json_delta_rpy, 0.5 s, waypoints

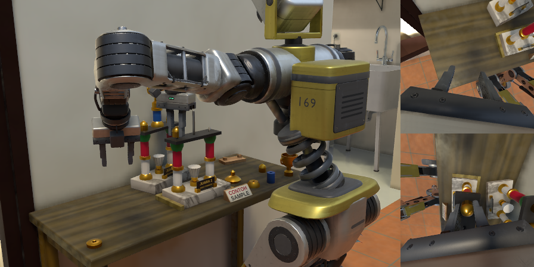R 392 88 222, 0 0 -100, 95 33 0, 26. L 318 341 206, 37 -20 -91, -48 -88 0, 54. Base. Camera -617 893 532, 72 -65 -24, -67 -74 -1

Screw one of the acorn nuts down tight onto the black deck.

{"right": {"position": {"x": -0.3, "y": -0.1, "z": -4.0}, "rotation": {"roll": -0.1, "pitch": 0.1, "yaw": -10.5}, "grip": 0.01}, "left": {"position": {"x": 0.2, "y": -0.3, "z": 0.0}}}
